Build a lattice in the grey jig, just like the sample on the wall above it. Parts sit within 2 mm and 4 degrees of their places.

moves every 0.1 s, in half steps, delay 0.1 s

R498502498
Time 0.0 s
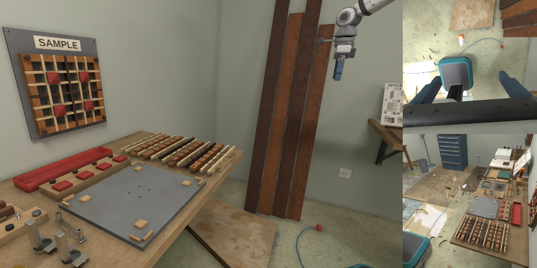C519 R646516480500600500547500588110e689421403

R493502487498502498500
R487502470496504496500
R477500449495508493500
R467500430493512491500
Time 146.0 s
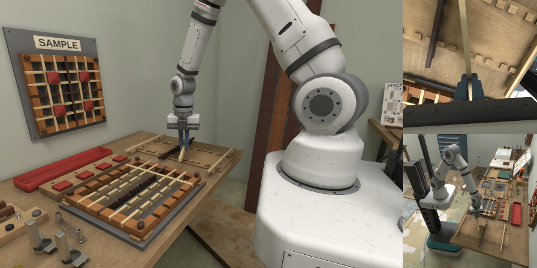C519 R485578428501600501600499502007e520439395

R475500447498460500500
R475500447500458500500
R473500447500458500500
R473498447500458500500
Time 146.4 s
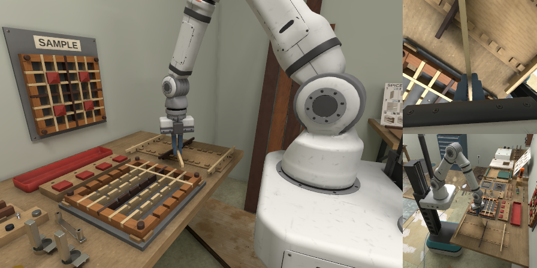C519 R480578418500600501595499531007e517438389

R473500447500460500500
R473500447500460500500
R473500449498460500500
R473498449498458500500
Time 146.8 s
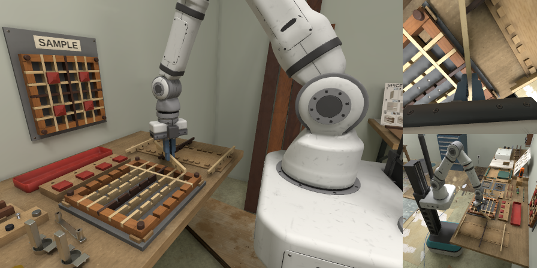C519 R475578407501600500583499556007e514438384

R473498447500458502500
R473500447500458502500
R473502447500458500500
R477508453500462500500
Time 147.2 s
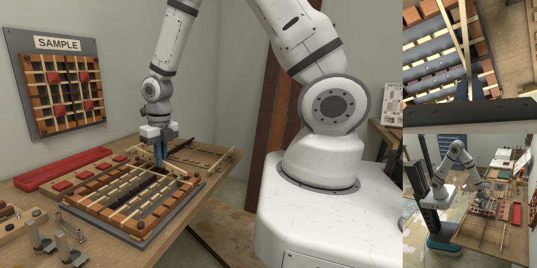C519 R469578397500600500563500578007e511438378

R478512459500468500500
R485518470498476500500
R490522481498484500500
R495520489
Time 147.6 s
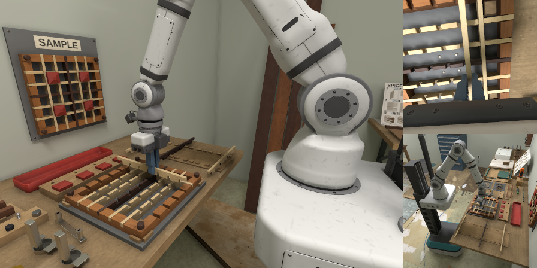C519 R466581390501600500548500588007e507440375

hold
R500502498
R502500500500500500500
hold
hold
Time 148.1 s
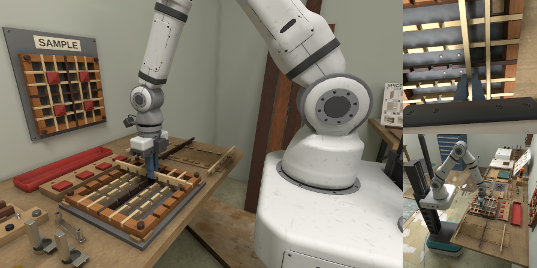C519 R466583390500600500547500588007e506441375

hold
R500502500
R498506500
R498510500
R498512500
R500512500
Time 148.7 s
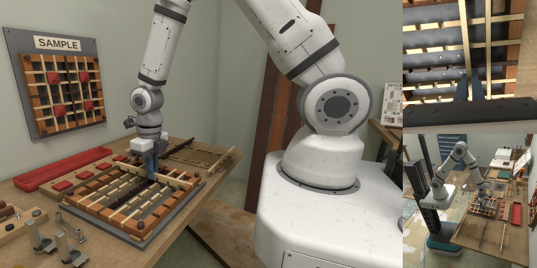C519 R466584390500600500547500588007e504442375

R500512500
R500512500
R500512500
R500512500
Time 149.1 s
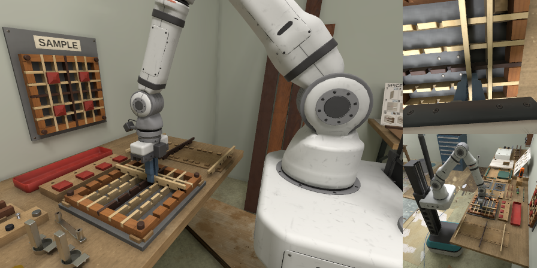C519 R466587390500600500547500588007e503444376

R502512500
R502512500
R500512500
R500512500
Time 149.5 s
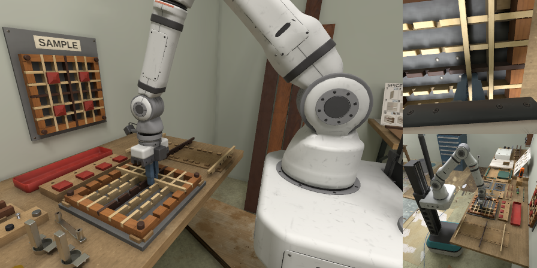C519 R466589390500600500547500588007e501445377

R500510500
hold
hold
R500500500
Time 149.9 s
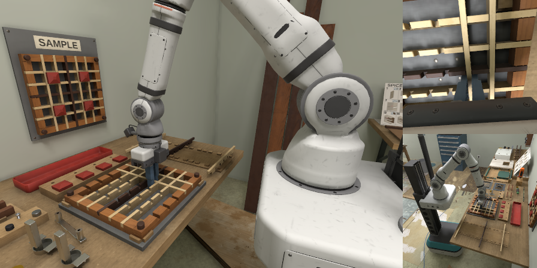C519 R466590390500600500547500588007e500446377

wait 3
R500500500500500500510
R500500500500500500509
hold
hold
R500496500
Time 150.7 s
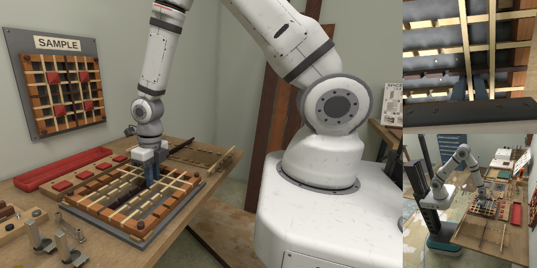C519 R466590390500600500547500588016e500446377

R500484500
R502470502
R501450506500504500500
R502442516500512500503
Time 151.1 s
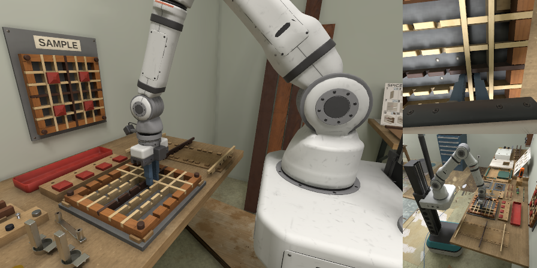C519 R466587390500600500547500588016e504443376

R503454532500524500500
R503476547500534500500
R504492555500538500500
R502498555500540500500
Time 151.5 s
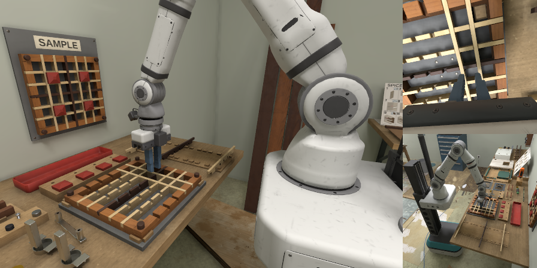C519 R466579397500600500562500578019e509439379

R504500553500540500500
R504500553500540500500
R504500555500540500500
R504500555500540500500
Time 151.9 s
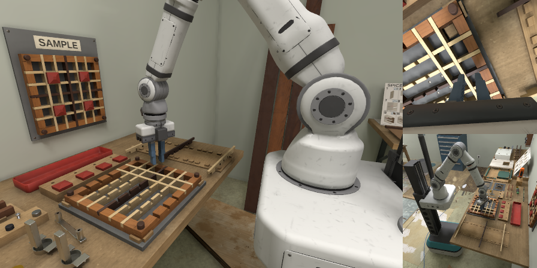C519 R467579407500600499581500558019e510441385

R504500555502540500500
R504500553502540500500
R504500553500538500500
R502500553500538500500
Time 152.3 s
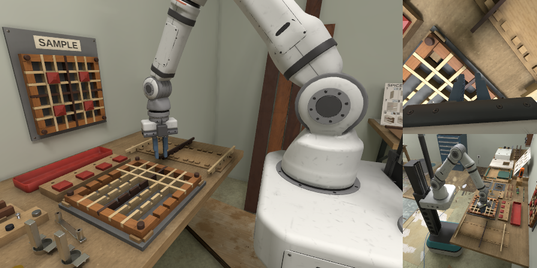C519 R468579418500600500594500534019e511443390

R504500555500540500500
R504498553500540500500
R504498555500540500500
R504500555500540500500
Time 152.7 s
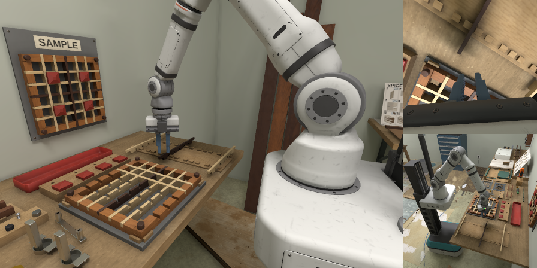C519 R468579429500600499600500507019e512445396

R502500553502540500500
R502500553502540500500
R504498553500538500500
R504500553500538500500
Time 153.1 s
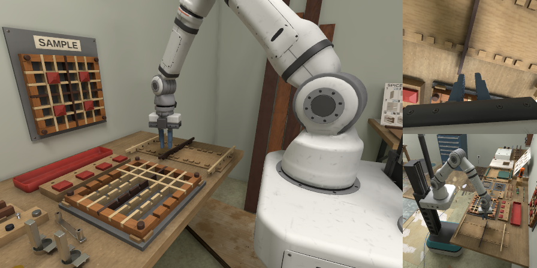C519 R469579440500600500598500479019e513448401

R503502549500536500500
R504504541500530500500
R503512530500522500500
R502516522502516500500
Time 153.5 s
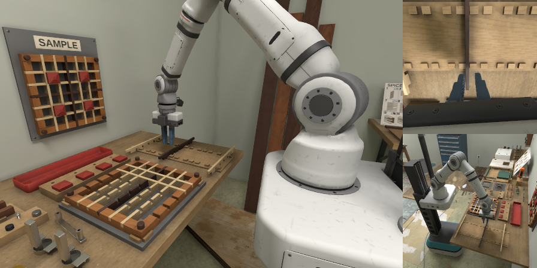C519 R470579449500600500590500457019e513451406

R501512510
R500504504
R500500500500500500500
hold
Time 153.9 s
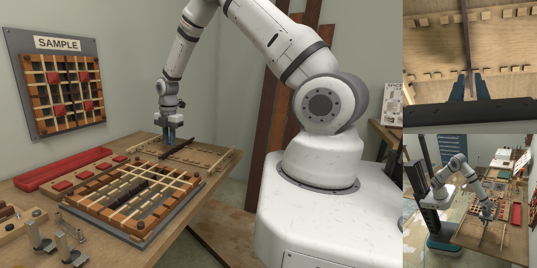C519 R470581451500600500588500453019e513452407

hold
R503504508
R512512521
R518524536
R524532543
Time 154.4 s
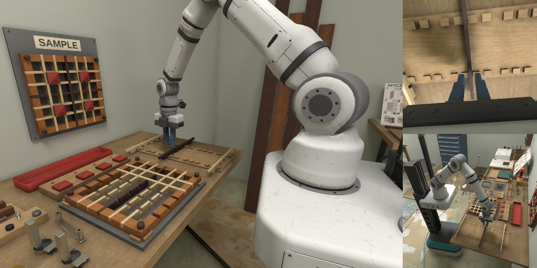C519 R471583453500600500588500453019e513454410

R522536539
R517534530
R510528517
R505518509
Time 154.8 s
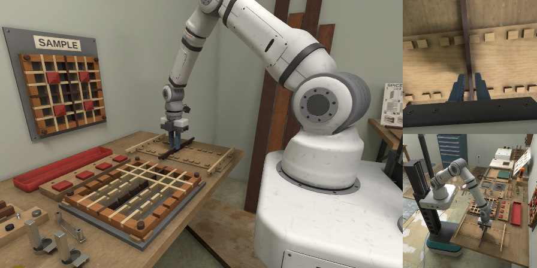C519 R475590460500600500588500453019e513459415

R502510502
hold
hold
R500498500500500500481
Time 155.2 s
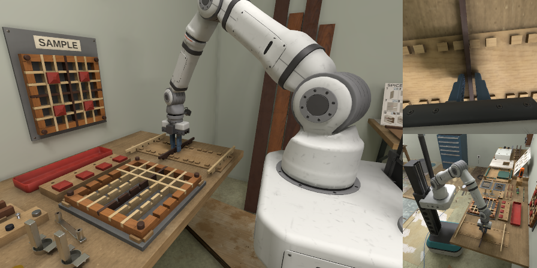C519 R475592461500600500588500453019e513460416

hold
hold
R500500500
hold
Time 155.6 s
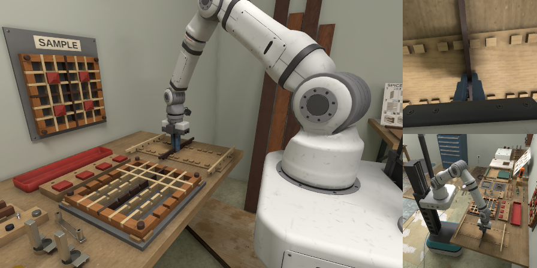C519 R475592461500600500588500453007e513460416

R500492500
R500482500
R500462500
R500442498
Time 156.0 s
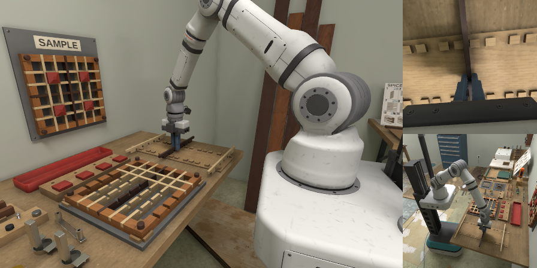C519 R475588461500600500588500453007e514458415

R498438480500490500500
R493448455500476500500
R489468434498464498500
R486486428498460500500
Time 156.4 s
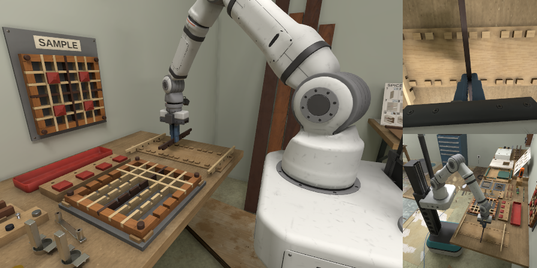C519 R474578454500600500594500465007e516450407

R488498426500458500500
R488500426500458500500
R486498426500458500500
R486500426498458500500
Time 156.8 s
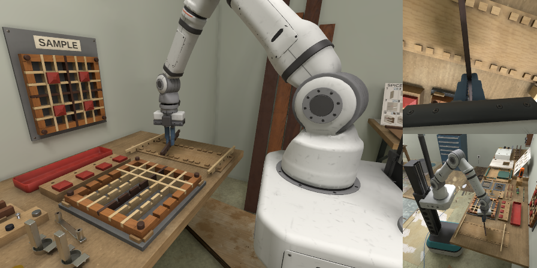C519 R471578439500600500600500494007e514446400

R488500426500458500500
R488500424500458500500
R488500424500458500500
R486500426498458500500
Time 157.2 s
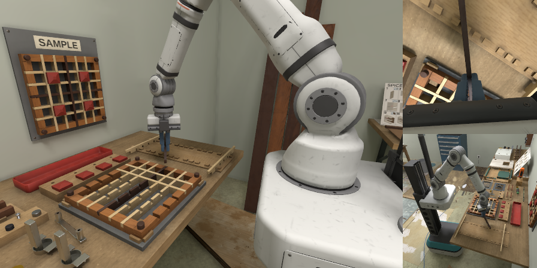C519 R469578424500600500597500523007e512443392

R486500426498458500500
R488500426500458500500
R488500426500458500500
R488498426500458500500
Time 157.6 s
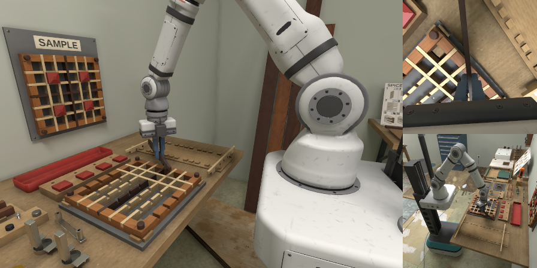C519 R466578409500600500586499550007e510441384

R488500426498458500500
R486500426500458500500
R486500426500460500500
R486500426500460500500
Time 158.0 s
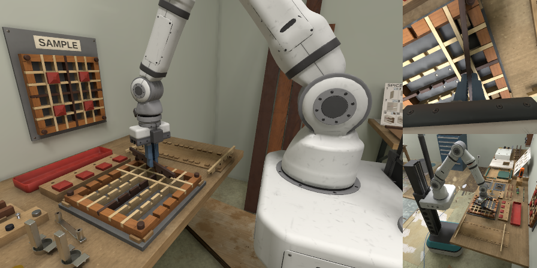C519 R463578395501600501568499573007e508440376

R489504432498462500500
R492512441498466500500
R492520457498476500500
R495524471500484500500
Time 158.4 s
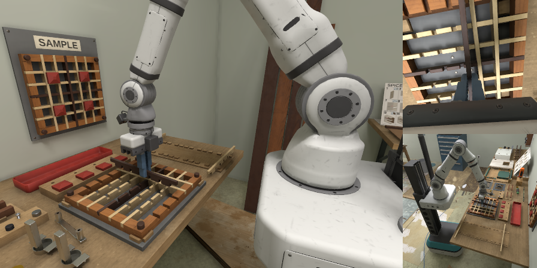C519 R462580383501600500550500587007e505440370

R497520488500492502500
R501510494
hold
hold
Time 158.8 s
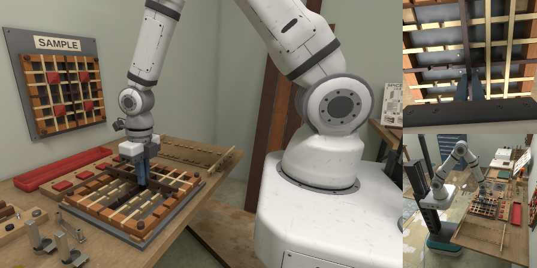C519 R461583381500600500547500588007e503442370

hold
R500500502
R500504502
R500510502
R498512500500500498500
R500512500
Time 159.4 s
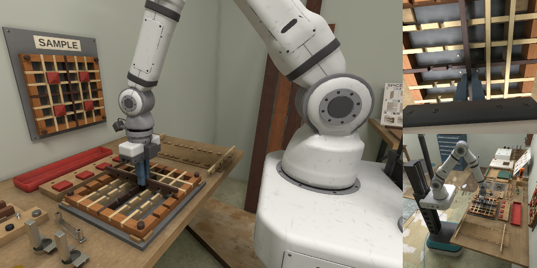C519 R461584381500600500547500588007e502443370

R500512498
R502512500
R500512500
R500512500
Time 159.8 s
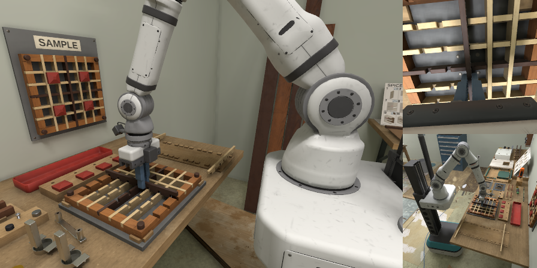C519 R461587381501600500547500588007e500444371

R500512500
R500512500
R500514500
R500512500
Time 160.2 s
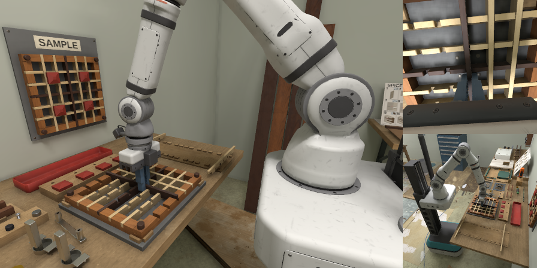C519 R461589381501600500547500588007e499446371

R500510500
R500508500
hold
hold
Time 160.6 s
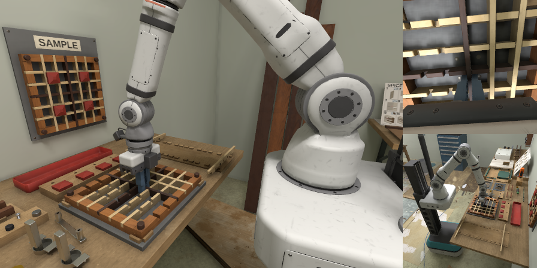C519 R461590381501600500547500588007e498447371

R500500500
hold
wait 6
R500500500500500500510
R500500500500500500509
